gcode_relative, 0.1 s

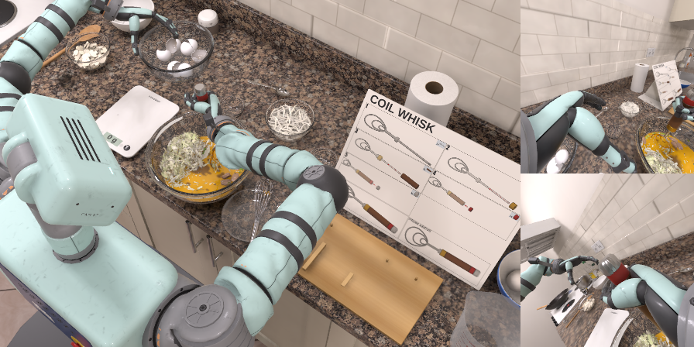R 447 225 242, -27 95 -11, 96 27 -2, 0, tips 18 50 94, 19 33 59, 5 31 56. L 528 383 269, -23 -70 -68, -95 31 0, 81, tips 13 15 101, 17 -93 102, 4 -94 103. Base. Camera -139 -480 1197, 45 37 -81, 61 -79 -2

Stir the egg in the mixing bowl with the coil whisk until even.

T1 G91 G1 X2.6 Y15.7 Z1.0
